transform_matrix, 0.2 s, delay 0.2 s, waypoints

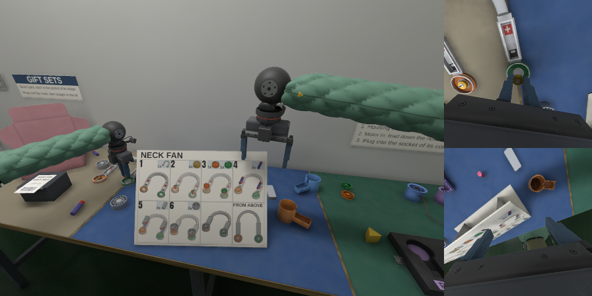R 632 110 266, 0 0 -100, 0 -100 0, 110. L 629 722 49, 0 0 -100, -17 -98 0, 20. Base. Camera 145 42 550, 82 34 -46, 38 -92 0
right matrix: 1.000 0.000 -0.002 0.632 0.000 -1.000 -0.002 0.110 -0.002 0.002 -1.000 0.266; gripper: 0.110
left matrix: 0.985 -0.174 -0.003 0.629 -0.174 -0.985 -0.001 0.722 -0.003 0.002 -1.000 0.049; gripper: 0.020
base: 0.000 0.000 0.000

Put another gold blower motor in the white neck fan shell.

right matrix: 1.000 0.000 -0.001 0.632 0.000 -1.000 -0.001 0.111 -0.001 0.001 -1.000 0.266
left matrix: 0.982 -0.187 -0.001 0.630 -0.187 -0.982 -0.001 0.722 -0.001 0.001 -1.000 0.029; gripper: 0.000
